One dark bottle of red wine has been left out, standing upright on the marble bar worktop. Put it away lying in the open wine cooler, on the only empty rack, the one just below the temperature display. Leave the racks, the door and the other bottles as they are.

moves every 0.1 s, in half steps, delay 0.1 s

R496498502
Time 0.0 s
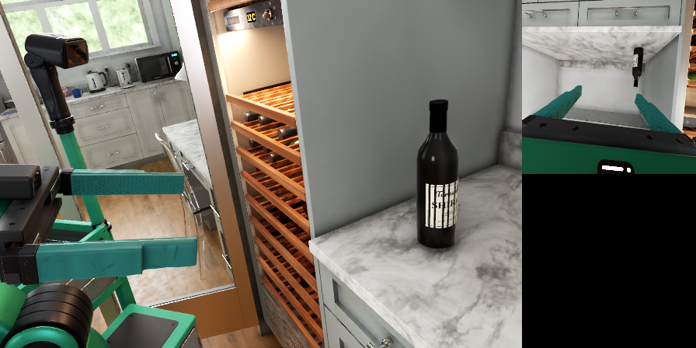C523 R474545331593527526475493597128e308533343

R499500509497502505500
R503500521491504513500
R509502537487506523500
R513504549483510532500
R519508565480512537500
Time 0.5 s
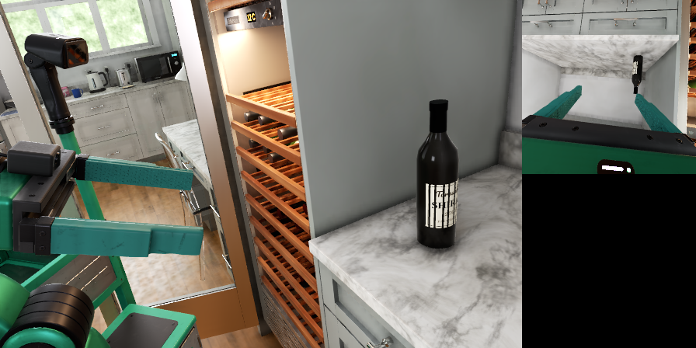C523 R476546336590539521479497598128e311528350

R528506581476510539500
R539506590475508538500
R549506600476506537500
R558508601478504529500
R566508596480500523500
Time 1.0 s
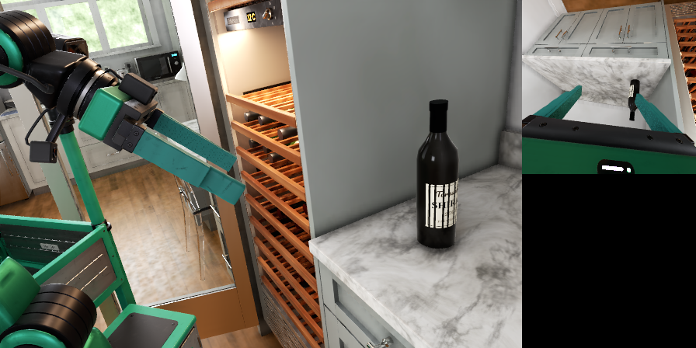C523 R486548358572569503486511598128e328513367

R575508593482494517500
R579510583485490512500
R588512580488486507500
R593512573489484502500
R600514571490482501500
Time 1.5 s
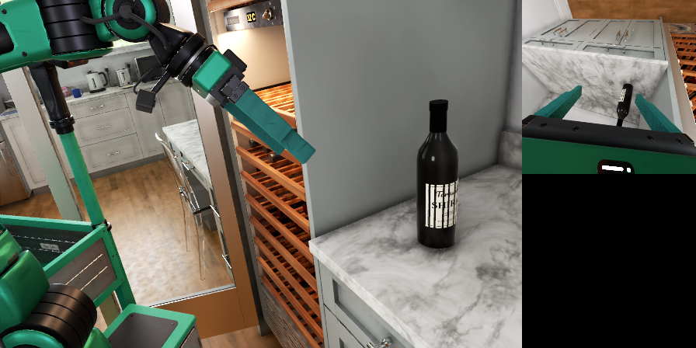C523 R507551380563578497477523595128e355501372

R600516566493480500500
R602518560498476499500
R606522558501474498500
R607526552506470502500
R609530548511466505500
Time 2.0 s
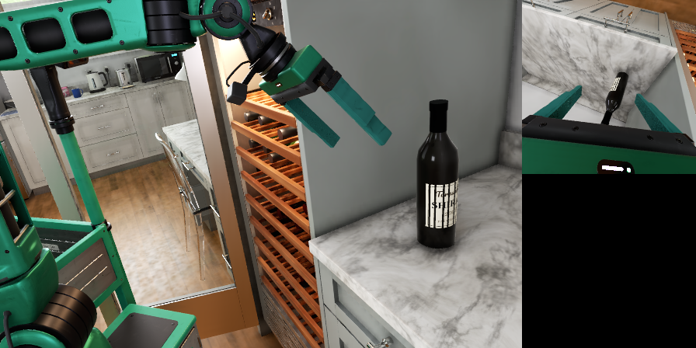C523 R535556395561579506458526587128e384497374

R598530536518468509500
R582530528523472513500
R558526514523480515500
R537518505520486513500
R518508502513492509500
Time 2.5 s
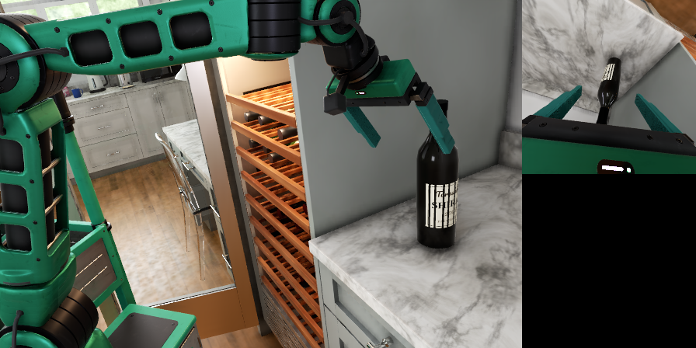C523 R557564403548582532437506577128e417501371

R509504501508496506500
hold
R498498499502500501500
hold
hold
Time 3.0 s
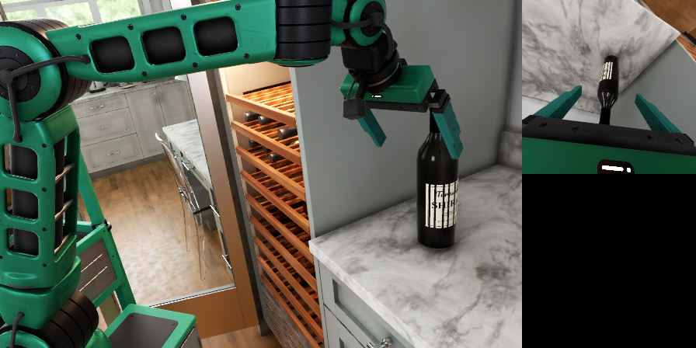C523 R559565403544582538435500576128e425504367

hold
hold
R496498502
R495498504
R495496504
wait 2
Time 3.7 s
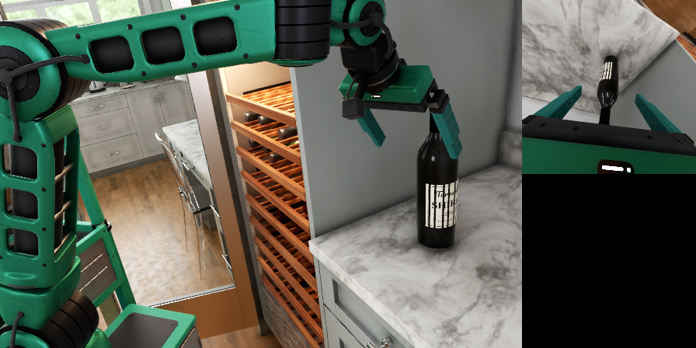C523 R559565403544582538435500576128e425504367

hold
R509522511500500500485
R522550524
R535576535
R538582540
R545590544
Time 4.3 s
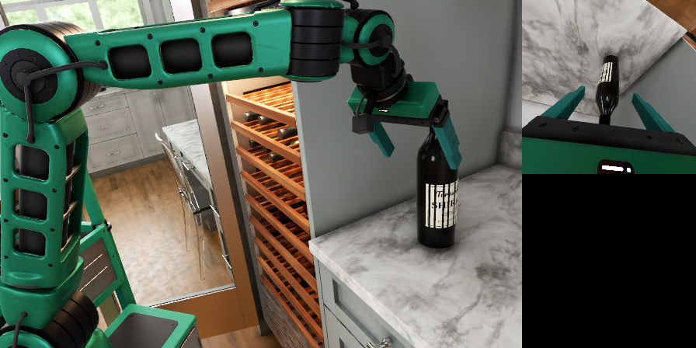C523 R563574407544582538435500576113e430506368

R543586543
R536572536
R527550525
R514528514
R506514509
